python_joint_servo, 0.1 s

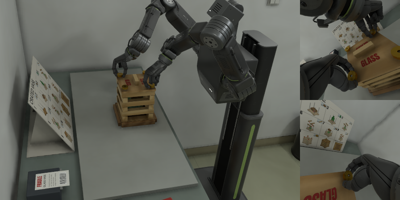R joints 139 14 -132 102 99 -75 116, 526 -102 1054, 0 0 -100, 72 -69 0, 23, tips 11 20 105, 20 56 106, 5 56 106, -8 34 48, -18 35 43. L joints 149 13 -121 125 98 -66 116, 404 20 1056, 0 0 -100, -97 -25 0, 24, tips 12 -20 104, 20 -56 105, 5 -58 105, -8 -34 55, -18 -33 50. Torso joints 668. Base. Camera 770 1274 1788, -24 -82 -53, -97 25 5
right.servo_j([2.424, 0.241, -2.300, 1.780, 1.733, -1.315, 2.019])
right.gripper.move(0.023)
right.move_thumb(0.011, 0.020, 0.105)
right.move_index(0.020, 0.056, 0.106)
right.move_middle(0.005, 0.056, 0.106)
right.move_ring(-0.008, 0.034, 0.048)
right.move_little(-0.018, 0.035, 0.043)
left.servo_j([2.595, 0.220, -2.107, 2.186, 1.702, -1.145, 2.018])
left.gripper.move(0.024)
left.move_thumb(0.012, -0.020, 0.104)
left.move_index(0.020, -0.056, 0.105)
left.move_middle(0.005, -0.058, 0.105)
left.move_ring(-0.008, -0.034, 0.055)
left.move_little(-0.018, -0.033, 0.050)
torso.move(0.668)
base.move(0.000, 0.000, 0.000)

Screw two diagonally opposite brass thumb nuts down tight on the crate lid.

right.servo_j([2.438, 0.319, -2.285, 1.851, 1.648, -1.224, 1.871])
right.gripper.move(0.026)
right.move_thumb(0.011, 0.018, 0.105)
right.move_index(0.020, 0.058, 0.106)
right.move_middle(0.005, 0.057, 0.106)
right.move_little(-0.018, 0.035, 0.044)
left.servo_j([2.592, 0.238, -2.106, 2.200, 1.681, -1.129, 1.988])
left.gripper.move(0.022)
left.move_thumb(0.012, -0.019, 0.104)
left.move_index(0.020, -0.053, 0.105)
left.move_middle(0.005, -0.054, 0.105)
